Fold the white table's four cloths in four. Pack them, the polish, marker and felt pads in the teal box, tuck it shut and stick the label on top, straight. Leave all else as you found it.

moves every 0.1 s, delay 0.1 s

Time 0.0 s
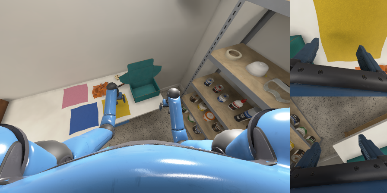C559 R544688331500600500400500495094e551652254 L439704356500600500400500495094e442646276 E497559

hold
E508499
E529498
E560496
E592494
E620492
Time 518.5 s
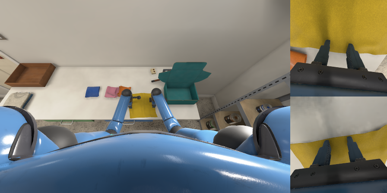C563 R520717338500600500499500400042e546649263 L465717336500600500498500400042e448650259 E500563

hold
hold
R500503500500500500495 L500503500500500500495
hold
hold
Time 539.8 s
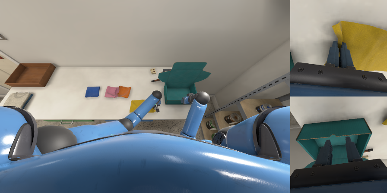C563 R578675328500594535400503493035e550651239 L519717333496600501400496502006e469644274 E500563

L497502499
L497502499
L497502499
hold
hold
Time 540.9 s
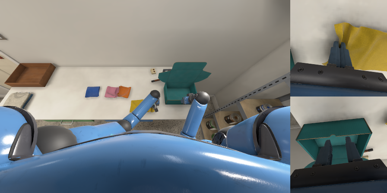C563 R578675328500594535400503493035e550651239 L517715332500600500400500501004e466645271 E500563

L495488500500500496500
L494488500500500495500
L492486500500500493500
L489486500500501492500
L487486501500501492500
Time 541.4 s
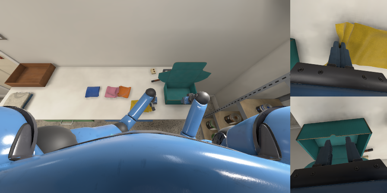C563 R578675328500594535400503493035e550651239 L514708332510599500401510502004e460647268 E500563

L485487500500501492500
L484488500500501491500
L484489500500501491500
L483490500500501491500
L481491500500500490500
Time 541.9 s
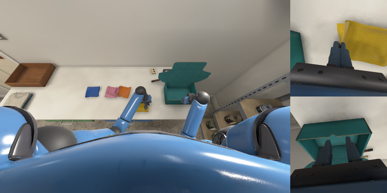C563 R578675328500594535400503493035e550651239 L505700333528596500404528504004e452650261 E500563

L480492501500500490500
L481494501500501491500
L481496500500501491500
L481499500500501491500
L482502500501501491500
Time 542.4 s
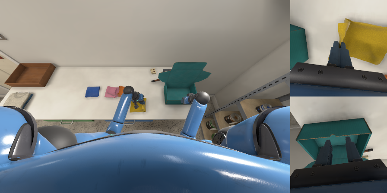C563 R578675328500594535400503493035e550651239 L495697333544590499410544505004e448651257 E500563

L482505500501500492500
L483508500500500492500
L484509501500501492500
L485509501500501492500
L486509500501500493500
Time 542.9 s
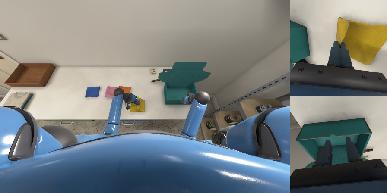C563 R578675328500594535400503493035e550651239 L485700333558581499419558506004e445651254 E500563

L486509500501500495500
L487509500500501495500
L488510500500501495500
L488511500501500495500
L490510500501500495500
